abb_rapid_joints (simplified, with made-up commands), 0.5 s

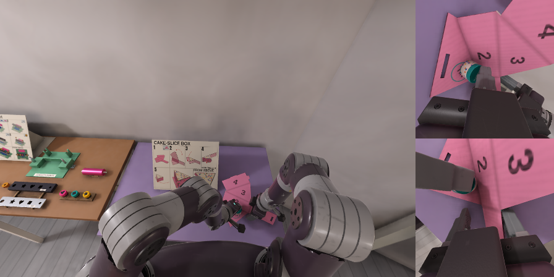R joints 20 19 85 70 75 14 -154, 332 -231 25, 12 21 -97, 86 -50 0, 60. L joints -50 37 74 63 -4 -41 86, 349 -167 48, 44 -59 -68, 34 -59 73, 0. Torso joints 777. Base. Camera 18 -2 881, 69 -4 -73, -5 -100 0
T_ROB_R: MoveAbsJ [20.1,19.1,85.0,69.6,75.0,14.3,-154.2], v10, fine, tool0;
T_ROB_R: g_MoveTo 60.3;
T_ROB_L: MoveAbsJ [-49.8,37.4,73.9,62.6,-3.7,-41.2,85.6], v10, fine, tool0;
T_ROB_L: g_MoveTo 0.0;
Set_torso [777.0];
Set_base [0.0,0.0,0.0];

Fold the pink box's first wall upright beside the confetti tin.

T_ROB_R: MoveAbsJ [32.7,25.6,84.5,64.7,72.9,34.1,-162.3], v150, fine, tool0;
T_ROB_R: g_MoveTo 26.3;
T_ROB_L: MoveAbsJ [-50.1,39.9,73.0,60.9,-2.7,-39.6,84.6], v20, fine, tool0;
T_ROB_L: g_MoveTo 0.4;
Set_base [0.0,-0.1,0.0];
